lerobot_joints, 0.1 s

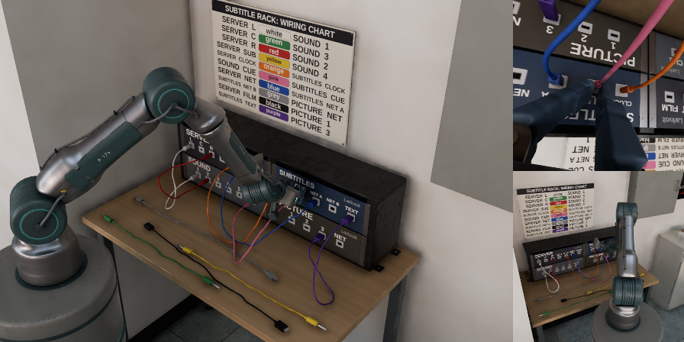R joints 43 48 102 -60 -38 41, 645 -390 180, 85 -5 -53, 15 98 15, 9. Torso joints 232. Base. Camera -738 -980 1170, 76 40 -52, 46 -89 -1
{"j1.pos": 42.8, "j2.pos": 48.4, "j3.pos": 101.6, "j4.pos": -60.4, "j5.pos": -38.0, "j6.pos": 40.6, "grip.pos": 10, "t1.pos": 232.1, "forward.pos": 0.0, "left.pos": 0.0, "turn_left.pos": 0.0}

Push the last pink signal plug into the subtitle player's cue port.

{"j1.pos": 42.9, "j2.pos": 50.0, "j3.pos": 102.1, "j4.pos": -54.2, "j5.pos": -43.1, "j6.pos": 33.8, "grip.pos": 8, "t1.pos": 232.1, "forward.pos": 0.1, "left.pos": 0.0, "turn_left.pos": 0.0}
